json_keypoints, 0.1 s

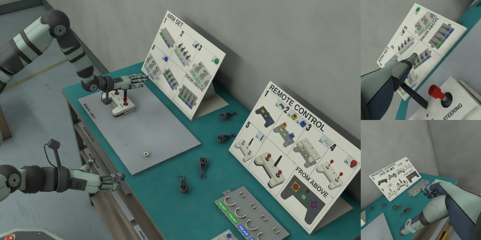R 511 -128 263, 41 82 -40, 86 -50 -13, 81, tips 13 -10 103, 18 89 104, 3 90 105, -11 90 102. L 508 478 51, 38 25 -89, -76 -47 -46, 25, tips 46 -87 62, 22 -121 81, 4 -129 86, -15 -121 82. Base. Camera 715 -875 1099, -1 75 -66, 100 1 0
{"right": {"points": [461.0, -226.4, 311.6, 467.5, -103.3, 269.8, 553.7, -153.4, 256.6], "thumb": [12.5, -10.3, 103.3], "index": [17.8, 89.0, 104.3], "middle": [3.3, 89.6, 105.3], "ring": [-10.6, 89.9, 102.2]}, "left": {"points": [462.1, 448.0, 157.5, 491.1, 467.4, 40.5, 525.0, 488.4, 61.0], "thumb": [46.4, -87.4, 62.3], "index": [22.1, -120.8, 81.5], "middle": [3.8, -128.9, 85.8], "ring": [-15.2, -121.3, 82.4]}, "base": [0.0, 0.0, 0.000]}

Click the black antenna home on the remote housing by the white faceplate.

{"left": {"points": [462.1, 448.1, 154.7, 491.1, 467.3, 37.7, 525.2, 488.5, 58.3], "thumb": [46.3, -87.4, 62.3], "index": [22.1, -120.3, 82.1], "middle": [3.7, -128.6, 85.5], "ring": [-15.3, -121.4, 82.3]}}
